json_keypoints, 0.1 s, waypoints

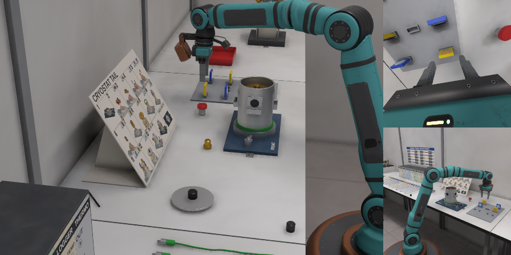R 560 -576 84, 0 0 -100, 36 93 0, 58. Camera 953 1374 827, -16 -89 -44, -99 17 1
{"arm": {"points": [560.2, -575.8, 203.6, 546.5, -612.3, 83.6, 574.1, -539.5, 83.6]}}

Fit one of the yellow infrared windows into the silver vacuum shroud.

{"arm": {"points": [561.6, -576.5, 182.8, 547.0, -612.7, 62.8, 575.8, -540.4, 62.8]}}
